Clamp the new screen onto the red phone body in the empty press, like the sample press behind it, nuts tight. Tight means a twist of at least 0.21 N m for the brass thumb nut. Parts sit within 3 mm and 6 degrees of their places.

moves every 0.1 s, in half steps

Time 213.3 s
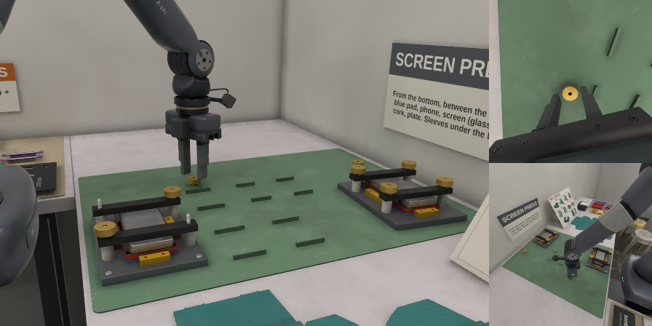C518 R475580463499600500579500439036e441452428

R499516498
hold
hold
R500498497500500500487
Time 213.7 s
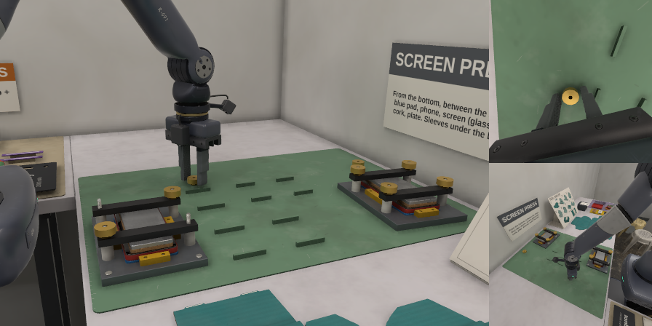C518 R475582463500600500579500439036e442453429

hold
hold
hold
hold
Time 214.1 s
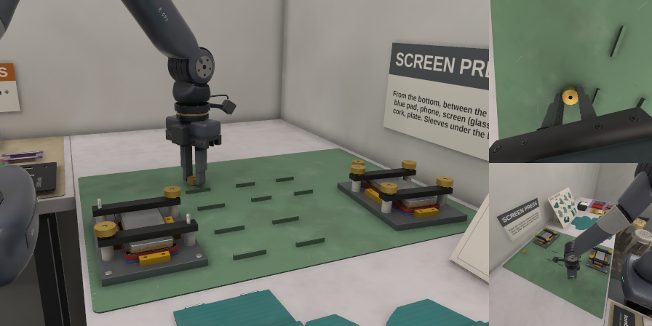C518 R475582463499600500579500439026e442453429

R499498498500500500497
hold
hold
R503476482502486499500
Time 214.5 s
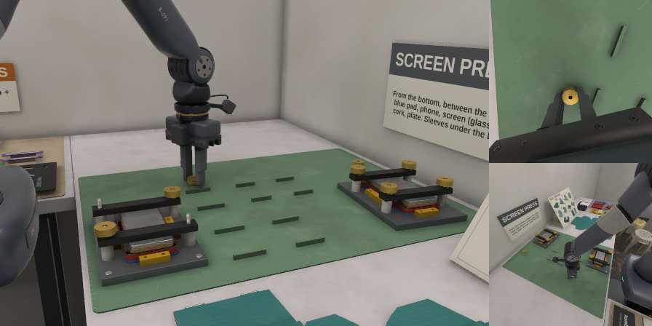C518 R475581462499600500580500440026e442453429

R504454462502468499500
R504448435500446500500
R507454411500424500500
R509462394500410500500
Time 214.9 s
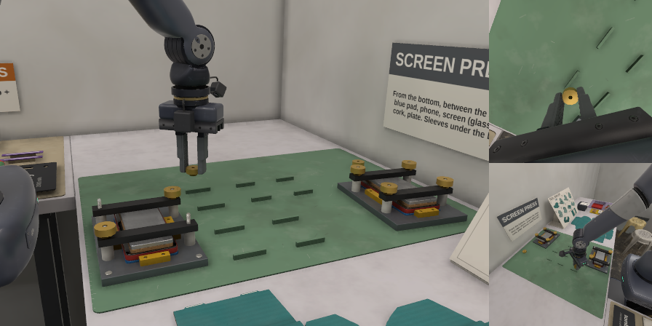C518 R476571447500600501598500482026e439444418

R511466384499402498500
R511468382499398498500
R510470387499402498500
R510472387499402498500
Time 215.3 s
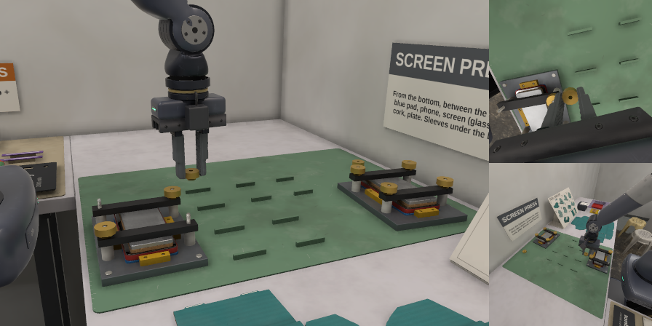C518 R478565425500600501589500547026e435437402

R509476389497404500500
R510482393497408500500
R511490403499416498500
R507508422500432500500
